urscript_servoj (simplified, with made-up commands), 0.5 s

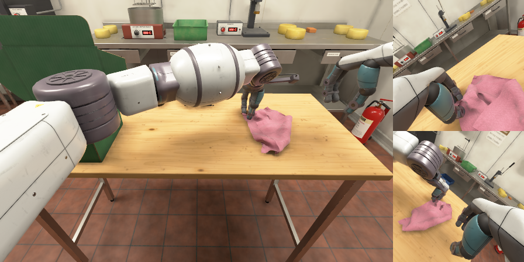R joints 135 75 -86 111 81 -68 26, 729 -396 159, 1 0 -100, 98 20 1, 44, tips 21 26 153, 30 90 154, 6 90 155. L joints 123 5 -87 71 52 -75 67, 900 -205 21, 1 0 -100, -100 6 -1, 15, tips 21 -38 153, 30 -73 155, 6 -75 154. Torso joints 290. Base. Head 0 37. Camera 261 0 414, 80 0 -60, 0 -100 0
right: servoj([2.3623, 1.3162, -1.4986, 1.9329, 1.4167, -1.1846, 0.4611])
right: rq_move(162)
right: set_thumb([0.021, 0.026, 0.153])
right: set_index([0.030, 0.090, 0.154])
right: set_middle([0.006, 0.090, 0.155])
left: servoj([2.1420, 0.0791, -1.5256, 1.2420, 0.9159, -1.3126, 1.1750])
left: rq_move(222)
left: set_thumb([0.021, -0.038, 0.153])
left: set_index([0.030, -0.073, 0.155])
left: set_middle([0.006, -0.075, 0.154])
set_torso([0.290])
set_base([0.000, 0.000, 0.0000])
set_head([-0.0007, 0.6497])

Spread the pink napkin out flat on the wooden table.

right: servoj([2.3617, 1.3150, -1.4990, 1.9307, 1.4171, -1.1840, 0.4601])
right: rq_move(161)
right: set_thumb([0.021, 0.026, 0.154])
right: set_index([0.029, 0.090, 0.154])
right: set_middle([0.006, 0.090, 0.154])
left: servoj([2.1393, 0.0782, -1.5285, 1.2403, 0.9144, -1.3113, 1.1746])
left: rq_move(255)
left: set_thumb([0.021, -0.047, 0.153])
left: set_index([0.030, -0.061, 0.154])
left: set_middle([0.006, -0.066, 0.154])
set_base([0.000, 0.000, -0.0001])
